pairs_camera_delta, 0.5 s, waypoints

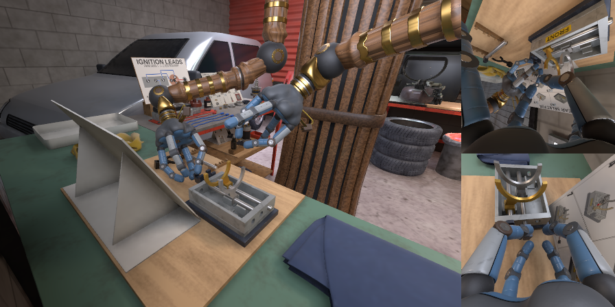R -125 57 620, 38 87 -31, -91 41 4, 34, tips 0 -27 179, 27 0 178, 0 26 179, -27 0 179. L 39 -42 579, -72 65 24, 59 76 -29, 15, tips 0 17 179, 146 0 158, 0 -18 179, -146 0 158. Base. Camera 395, 3 -91 -42

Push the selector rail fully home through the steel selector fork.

R: position x=+3 y=+4 z=+5 rotation rx=-0.1 ry=+0.1 rz=+0.0 grip=-1 thumb thumb_x=+0 thumb_y=+1 thumb_z=+0 index index_x=+0 index_y=+1 index_z=+0 middle middle_x=+0 middle_y=+0 middle_z=+0 ring ring_x=+0 ring_y=+0 ring_z=+0 | L: grip=-1 thumb thumb_x=+0 thumb_y=+0 thumb_z=+0 index index_x=+0 index_y=+0 index_z=+0 middle middle_x=+0 middle_y=+0 middle_z=+0 ring ring_x=+0 ring_y=+0 ring_z=+0 | base forward=+0 left=+0 turn_left=+0.0
